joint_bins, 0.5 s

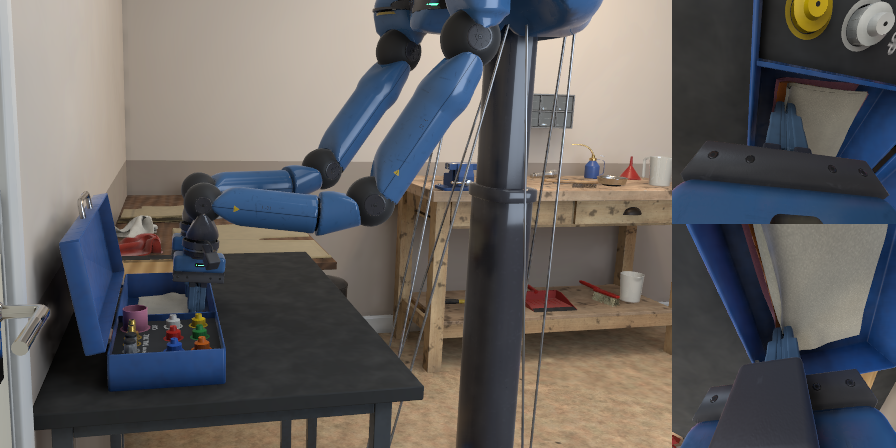R joints -23 32 58 -2 -86 -68, 601 -7 32, 8 0 -100, 100 1 8, 2. L joints -5 24 72 0 -91 -85, 599 171 32, 8 0 -100, 100 1 8, 2. Torso joints 731. Base. Camera 642 1483 455, -23 -96 -18, -97 23 3

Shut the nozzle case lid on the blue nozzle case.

128 128 130 128 126 128 33 128 128 129 128 126 128 46 128 128 128 128
